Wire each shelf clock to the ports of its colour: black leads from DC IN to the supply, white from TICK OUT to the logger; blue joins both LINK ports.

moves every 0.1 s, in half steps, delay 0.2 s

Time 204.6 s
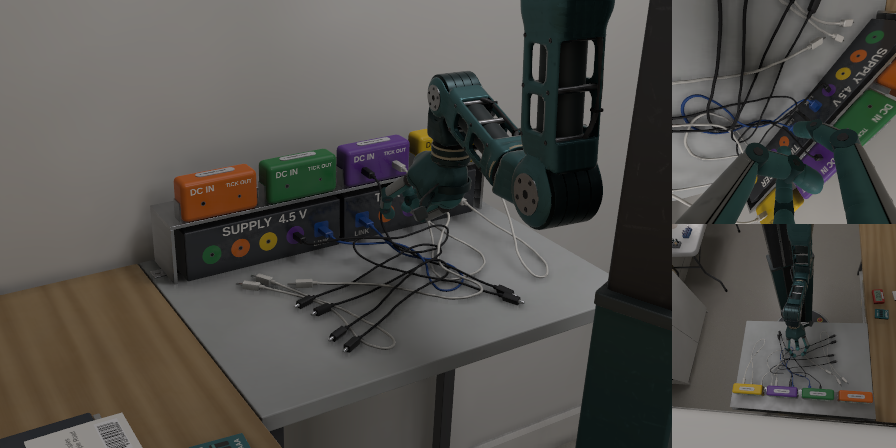C525 R523652592457577548449436557032t500530607i519511652m481511653e565607514

R439528480500452500500
R437528480500450500500
R437530486500448500500
R436532496500448502500
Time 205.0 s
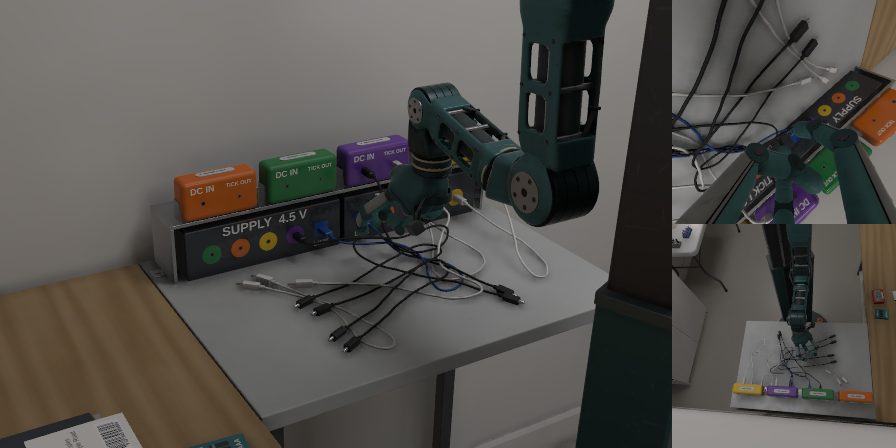C525 R509657587443577530432436535032t500530607i519511652m481511653e564607519

R436532508500450502500
R437532514500450500500
R439530518500452500500
R445528518500456500500
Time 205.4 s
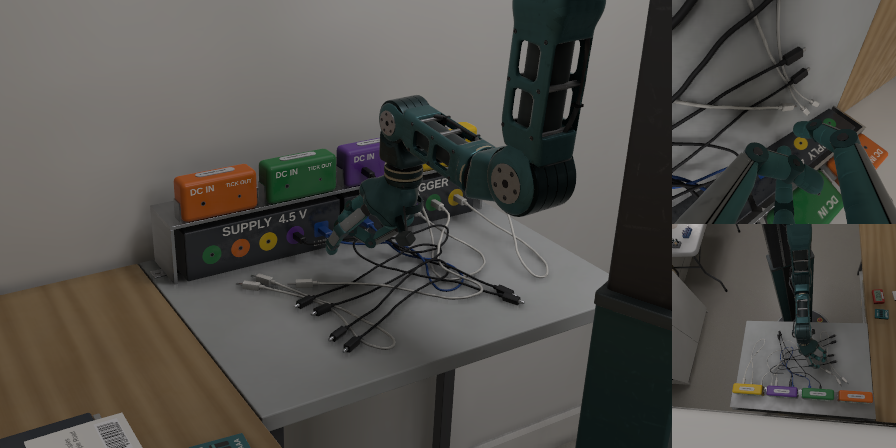C525 R496664587436576507424435508032t500530607i519511652m481511653e557607530

R457522515500466500500
R471516510500476500500
R484508505500488500500
hold
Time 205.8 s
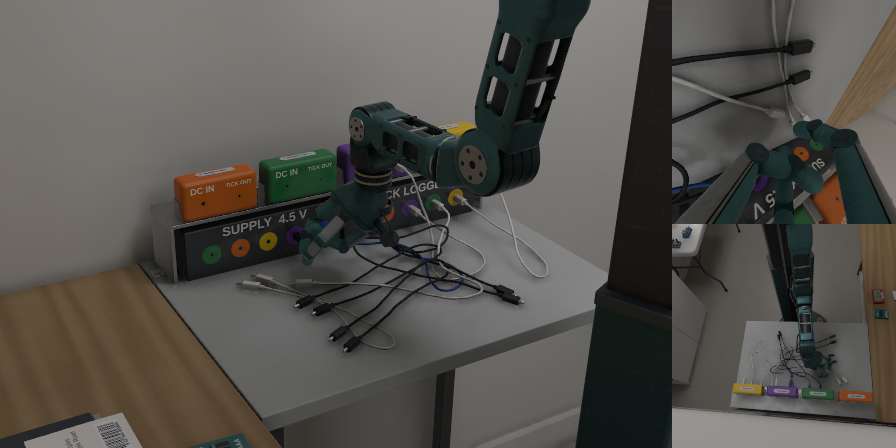C525 R486669589436576490425435489032t500530607i519511652m481511653e549605540

hold
hold
hold
R504508496500504498500
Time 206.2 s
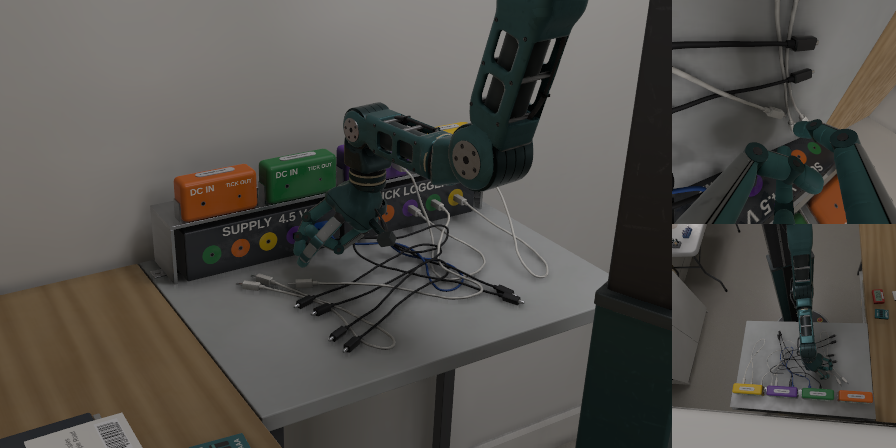C525 R486669590436576489425435487032t500530607i519511652m481511653e548605541

R505514492502510498500
R507518487502514498500
R507518487500514498500
R507524489500512498500
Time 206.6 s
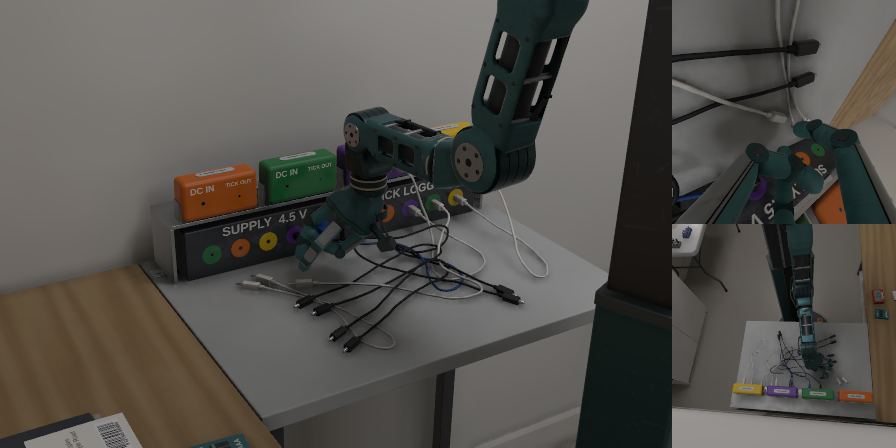C525 R487672588437577493423436491032t500530607i519511652m481511653e550606539

R505530492500510498500
R504530496
R500526500
R500516502
